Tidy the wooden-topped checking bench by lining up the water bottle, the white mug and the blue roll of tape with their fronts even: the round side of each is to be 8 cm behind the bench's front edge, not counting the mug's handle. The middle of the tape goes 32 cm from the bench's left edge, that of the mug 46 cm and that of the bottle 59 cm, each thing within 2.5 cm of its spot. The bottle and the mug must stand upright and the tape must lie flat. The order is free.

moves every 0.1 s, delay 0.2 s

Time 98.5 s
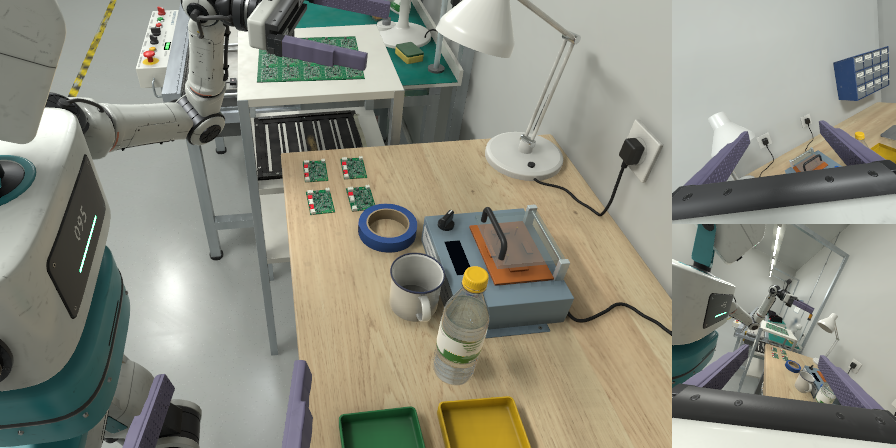C542 R480612324507507600597476495128e424663252 L521584445596509472471514405128e437646489

hold
L501501500
L503507497500500503500
L508517493499500507500e501497501
L513527490499500510500e501497501
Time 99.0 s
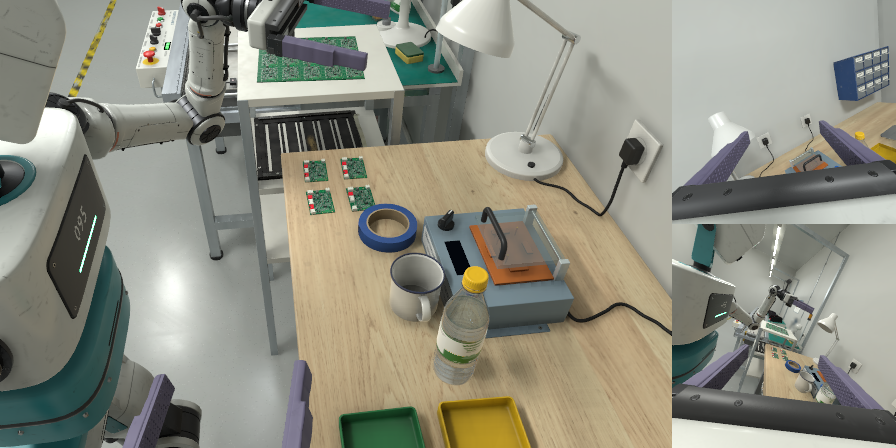C542 R480612324507507600597476495128e424663252 L521584445595509472471513405128e437646489

L516538488499500514500e501495502
L517549486498499518500e501493503
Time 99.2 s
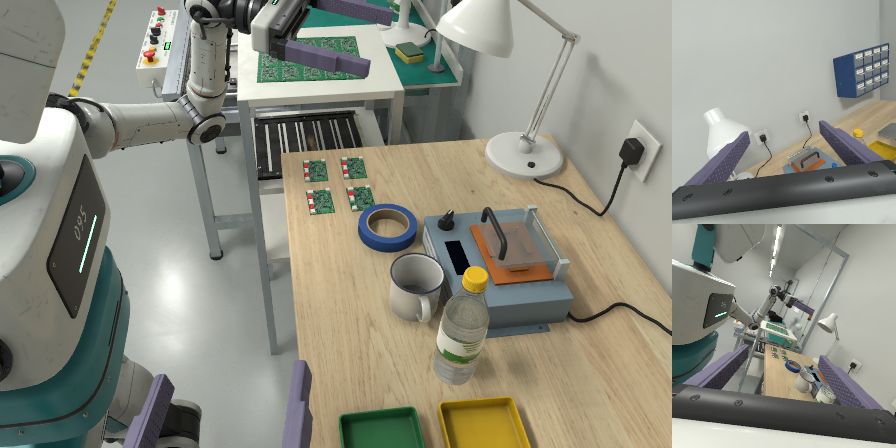C542 R480612324507507600597476495128e424663252 L524591443594517472470510405128e438645490

L516559488499498521500e502492503
L513566491500496522500e502493502
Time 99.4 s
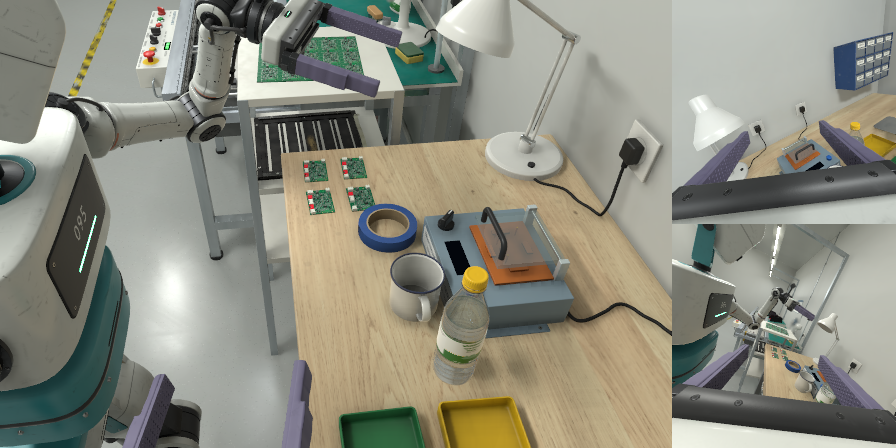C542 R480612324507507600597476495128e424662252 L527598440592526472469506405128e438644490

L510571495500494523500e501492503
L505573501501492524500e501491503
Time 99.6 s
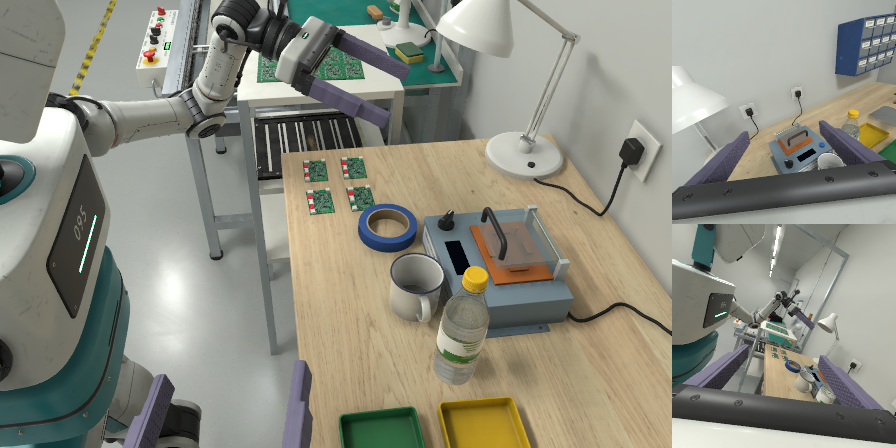C542 R480612324507507600597476495128e424663252 L531616437586545474472499404128e438642491

L500572507502490523500e501491503
L495567511503489521500e500491504
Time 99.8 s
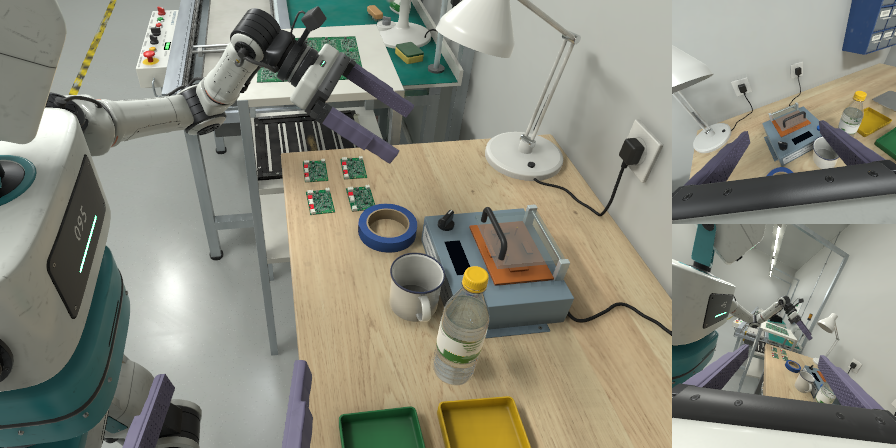C542 R480612324507507600597476495128e424662252 L532629437580556478476496403128e439640491

L492560514504490518500e500493503
L490552516504491515500e500494502
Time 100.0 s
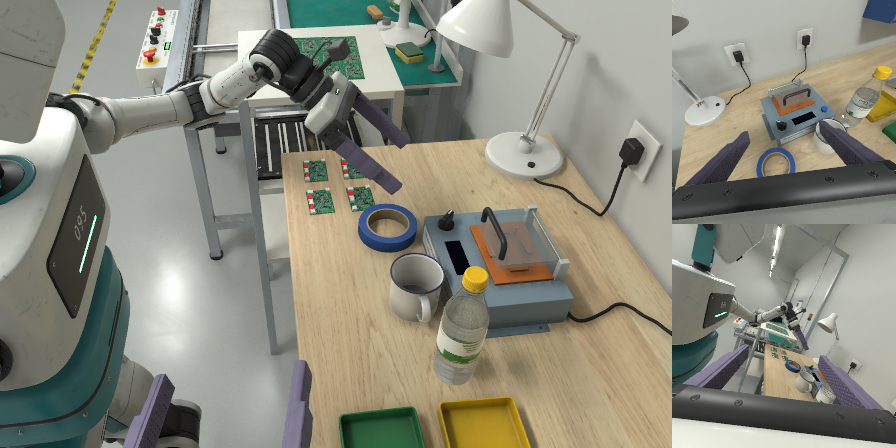C542 R480612324507507600597476495128e424663252 L532645439570569486486494401128e439638492

L490541515504491512500e501495501
L491529512503493509500e501497500
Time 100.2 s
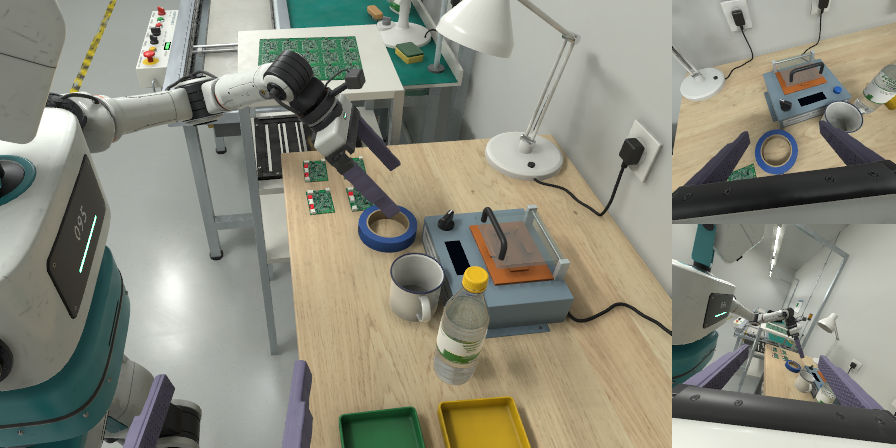C542 R480612324507507600597476495128e424663252 L530660443560580495496497400128e438637493

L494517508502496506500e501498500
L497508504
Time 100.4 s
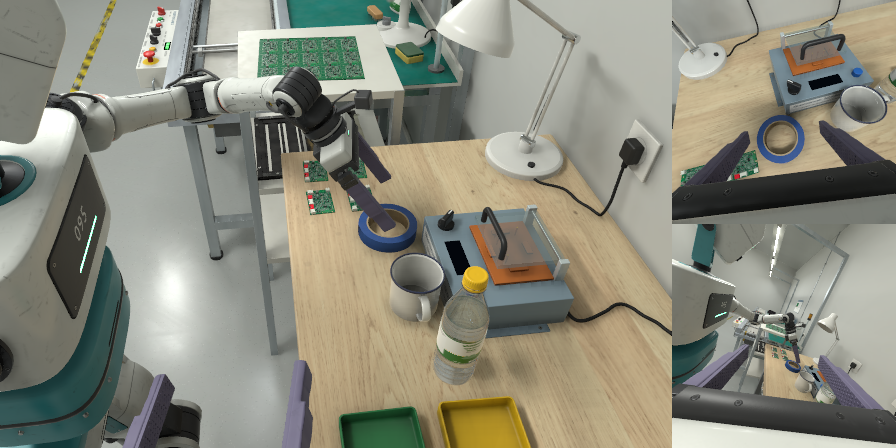C542 R480612324507507600597476495128e424662252 L528667446554584500502499400128e439636493

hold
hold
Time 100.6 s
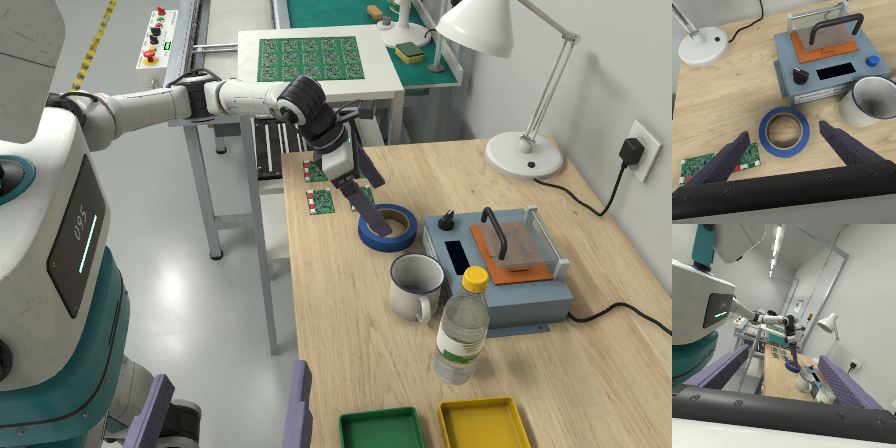C542 R480612324507507600597476495128e424663252 L527669447552585502503500400128e439636493

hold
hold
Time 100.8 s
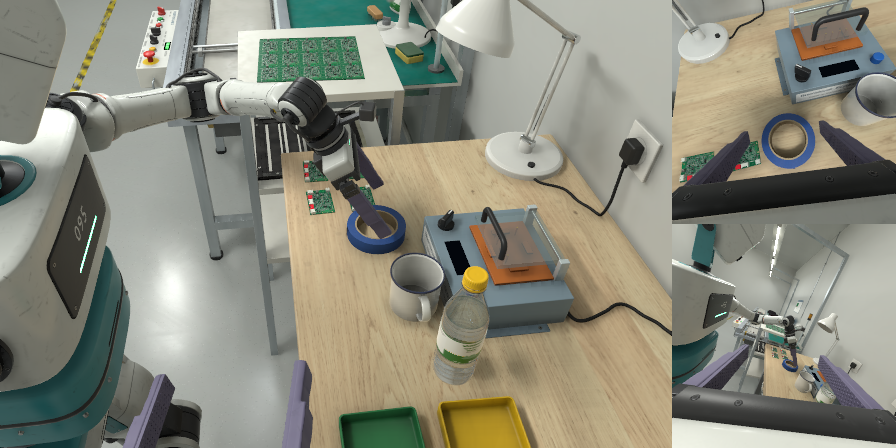C542 R480612324507507600597476495128e424663252 L527669447552585502503500400128e439636493

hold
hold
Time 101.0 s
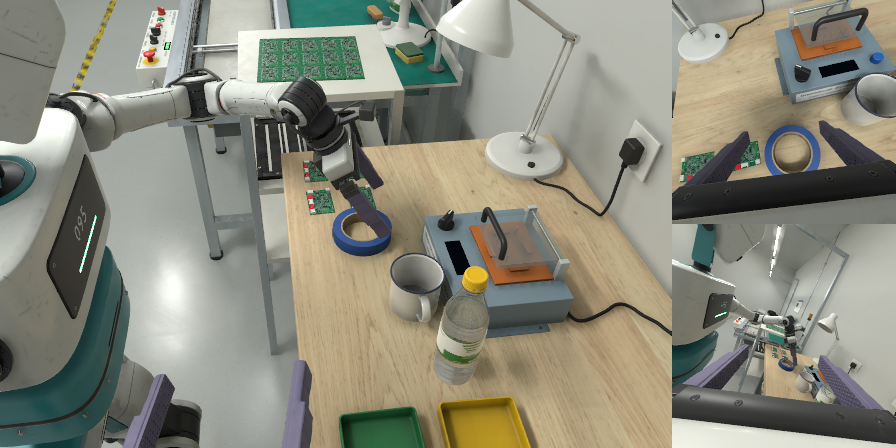C542 R480612324507507600597476495128e424663252 L527669447552585501503500400128e439636493

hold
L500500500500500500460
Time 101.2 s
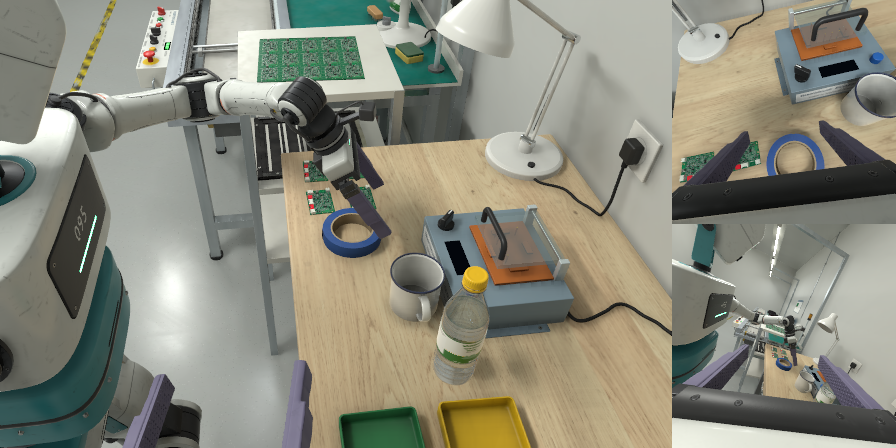C542 R480612324507507600597476495128e424663252 L527669447552585501503500400128e439636493

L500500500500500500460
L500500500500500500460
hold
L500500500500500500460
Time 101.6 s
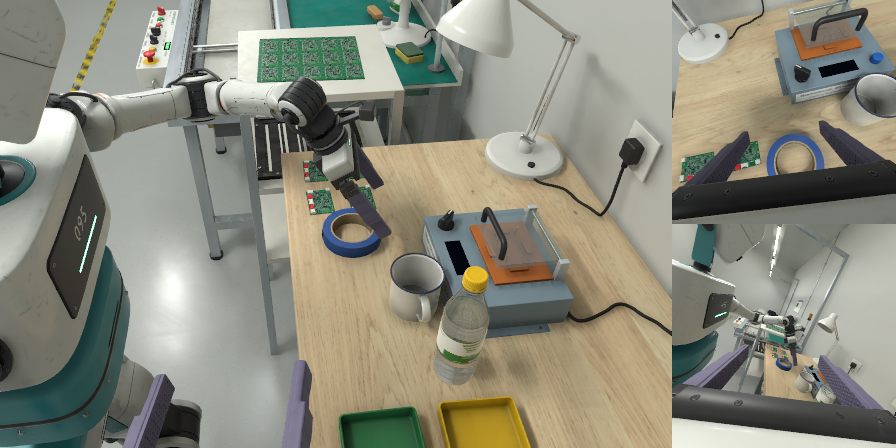C542 R480612324507507600597476495128e424663252 L527669447552585501503500400116e439636493

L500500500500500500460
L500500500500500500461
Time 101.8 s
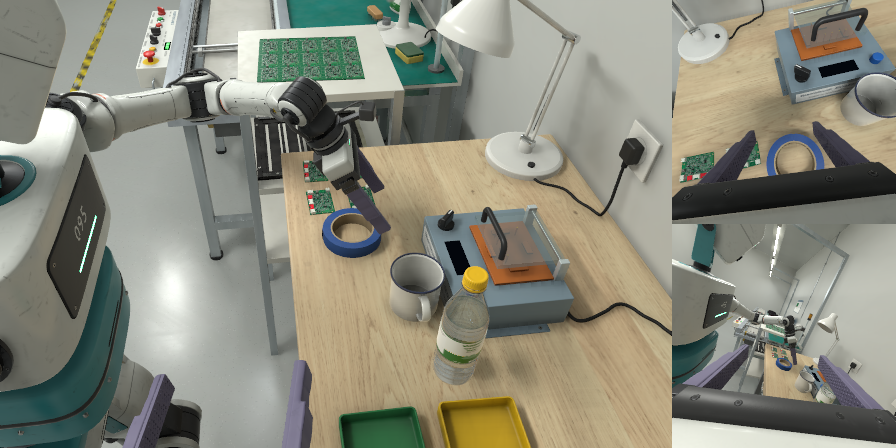C542 R480612324507507600597476495128e424663252 L527669447552585501503500400088e439636493

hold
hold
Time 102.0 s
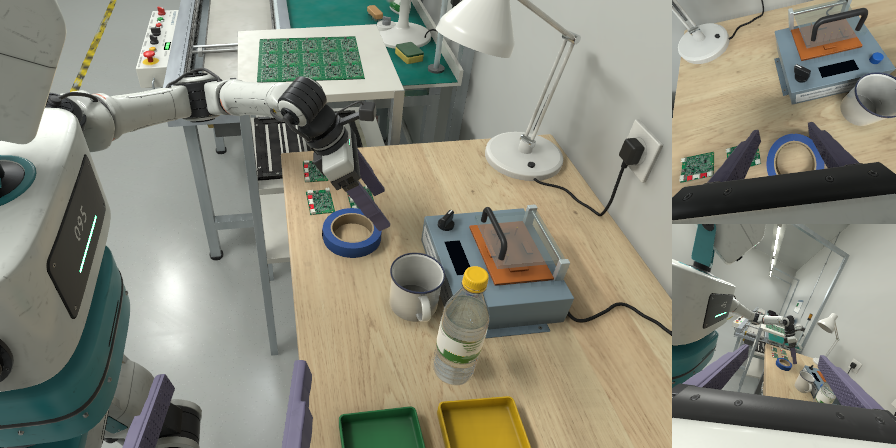C542 R480612324507507600597476495128e424663252 L527669447552585501503500400088e439636493

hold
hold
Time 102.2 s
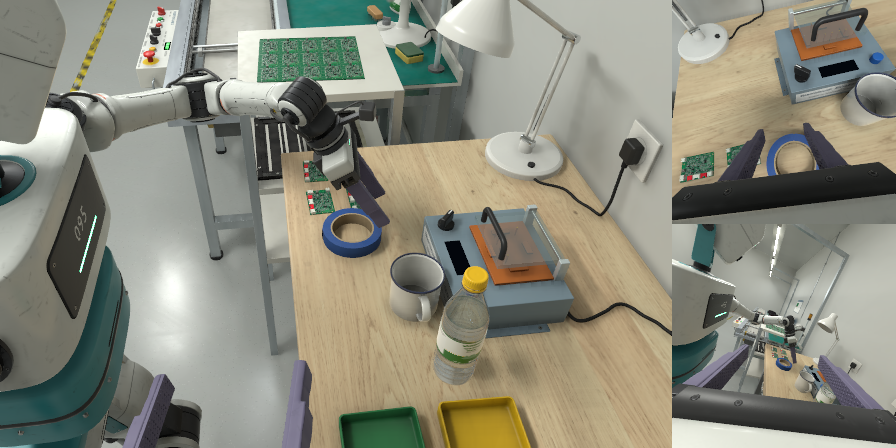C542 R480612324507507600597476495128e424663252 L527669447552585501503500400049e439636493

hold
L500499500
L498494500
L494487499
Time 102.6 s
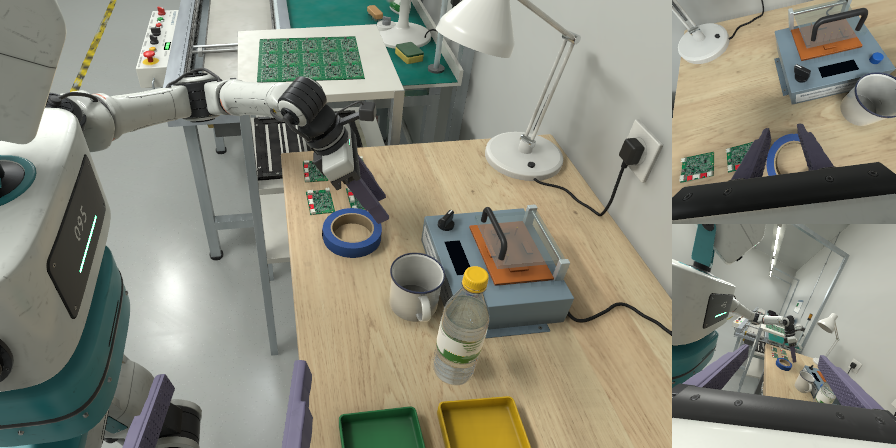C542 R480612324507507600597476495128e424663252 L527669447552585501503500400049e439636493

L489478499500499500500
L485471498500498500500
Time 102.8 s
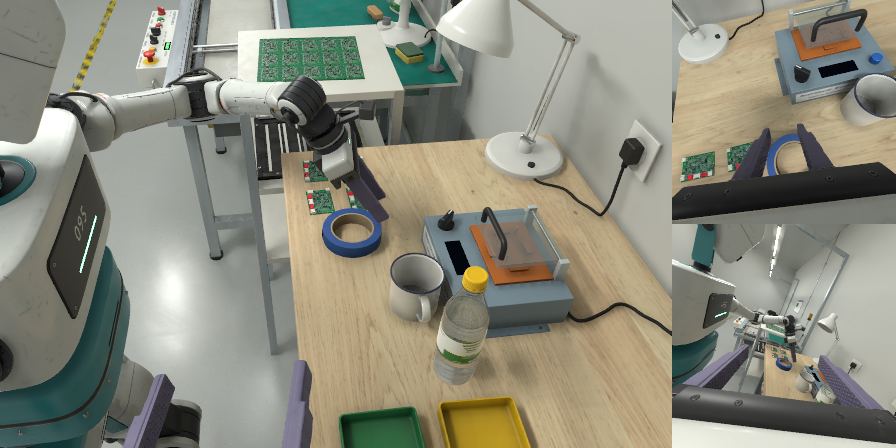C542 R480612324507507600597476495128e424663252 L526666447552585501503500400049e439635493

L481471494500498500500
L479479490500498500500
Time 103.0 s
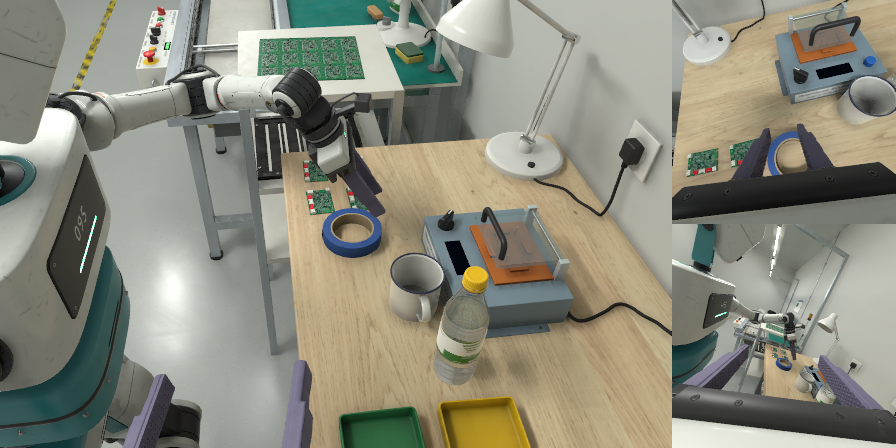C542 R480612324507507600597476495128e424663252 L522660446552585502504500400049e439633494

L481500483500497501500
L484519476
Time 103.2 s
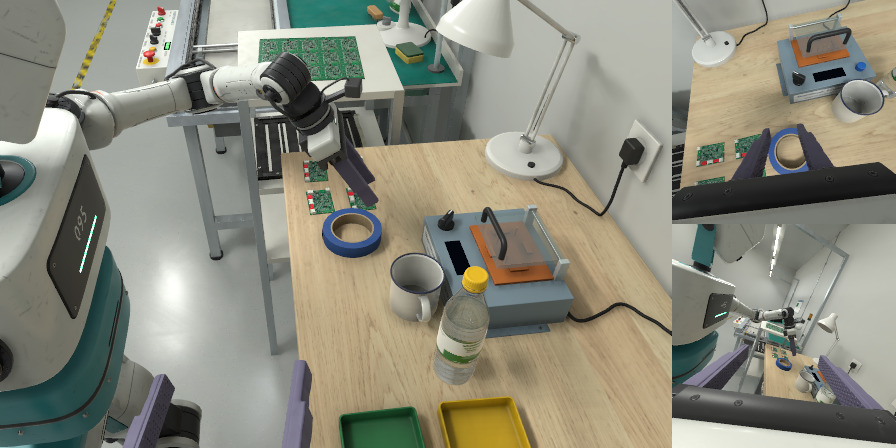C542 R480612324507507600597476495128e424663252 L517655444552585503506500400049e439631494

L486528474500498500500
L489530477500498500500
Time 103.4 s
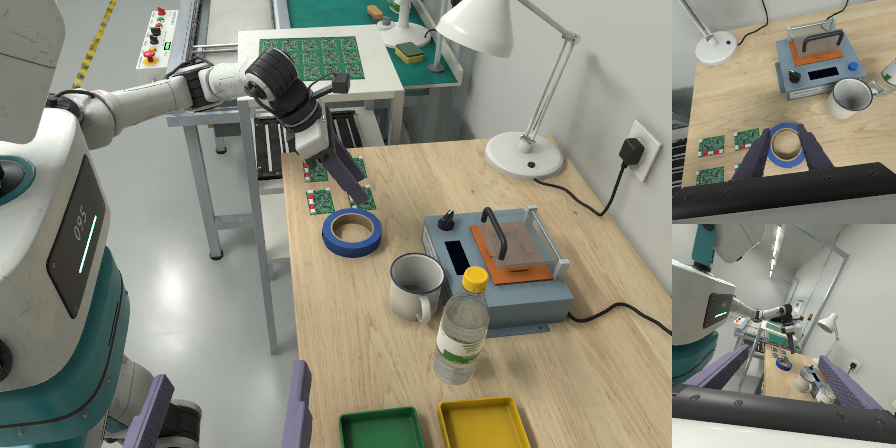C542 R480612324507507600597476495128e424663252 L514658439552585504508500400049e441633492

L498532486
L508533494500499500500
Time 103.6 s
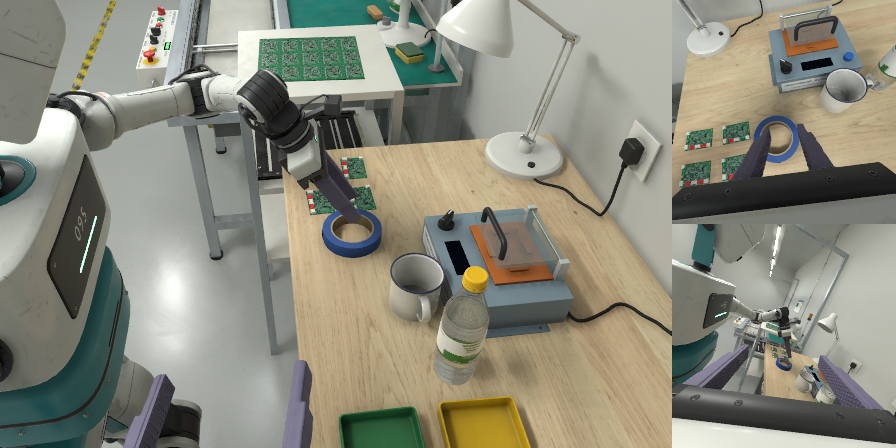C542 R480612324507507600597476495128e424663252 L511665434552585505510500400049e441637491

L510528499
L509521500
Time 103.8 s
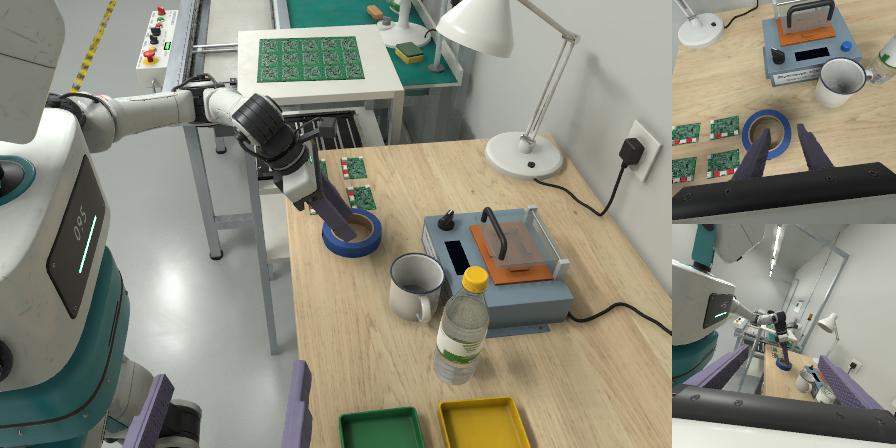C542 R480612324507507600597476495128e424663252 L513673432552585506510500401049e441640489

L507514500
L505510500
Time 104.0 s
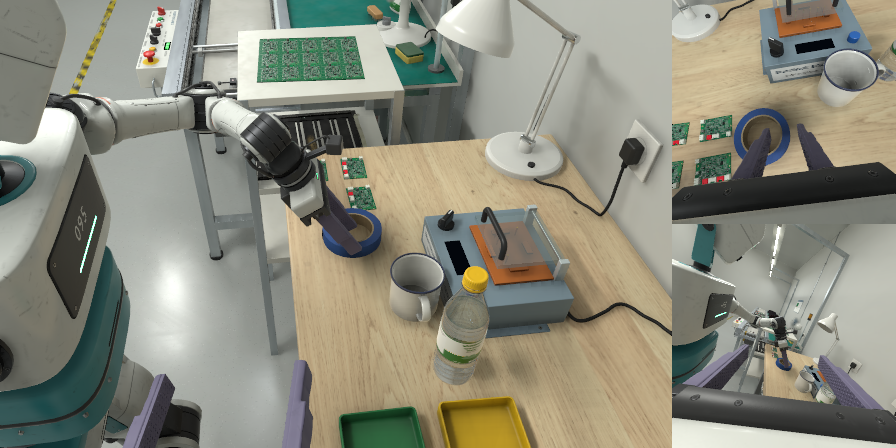C542 R480612324507507600597476495128e424663252 L514676432552585506511500401049e441642489

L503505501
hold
